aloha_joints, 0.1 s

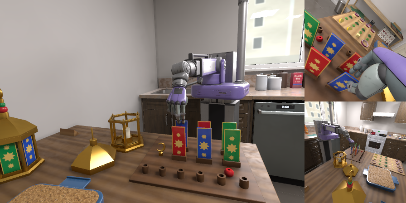R joints -5 89 34 12 -53 -21, 661 96 997, 0 0 -100, 93 36 0, 16, tips 15 32 122, 24 63 123, 6 63 123, -9 31 78, -19 32 70. Torso joints 711. Base. Camera 1231 412 1200, -76 -62 -19, -62 78 -6
[-0.080, 1.546, 0.034, 0.214, -0.930, -0.361, 0.17, 0.015, 0.032, 0.122, 0.024, 0.063, 0.123, 0.006, 0.063, 0.123, -0.009, 0.031, 0.078, -0.019, 0.032, 0.070, 0.711, 0.000, 0.000, 0.000]

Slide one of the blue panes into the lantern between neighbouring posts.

[-0.081, 1.540, 0.034, 0.214, -0.923, -0.362, 0.07, 0.015, 0.037, 0.122, 0.024, 0.060, 0.123, 0.006, 0.058, 0.123, -0.009, 0.031, 0.078, -0.018, 0.032, 0.071, 0.711, 0.000, 0.000, 0.000]
